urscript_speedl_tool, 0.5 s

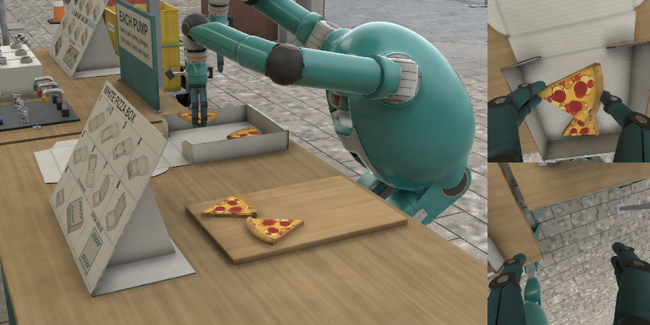R -87 476 2095, -7 96 27, -20 -28 94, 126, tips 0 -75 145, 12 73 147, -12 74 147. L -125 554 1726, -1 100 0, -17 0 99, 84, tips 0 54 145, 12 -43 146, -12 -50 146. Base. Camera 647, 0 37 93, 100 0 0

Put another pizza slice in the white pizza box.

speedl(in_tool([0.000, 0.000, 0.000, 0.00, 0.00, 0.00]), a=5) # right
rq_move(1) # right
set_thumb([0.000, 0.000, 0.000]) # right
set_index([0.000, 0.000, 0.000]) # right
set_middle([0.000, 0.000, 0.000]) # right
speedl(in_tool([0.000, 0.000, 0.113, 0.00, 0.00, 0.00]), a=5) # left
rq_move(117) # left
set_thumb([0.000, 0.000, 0.000]) # left
set_index([0.000, 0.000, 0.000]) # left
set_middle([0.000, 0.000, 0.000]) # left
set_base([0.000, 0.000, 0.000])
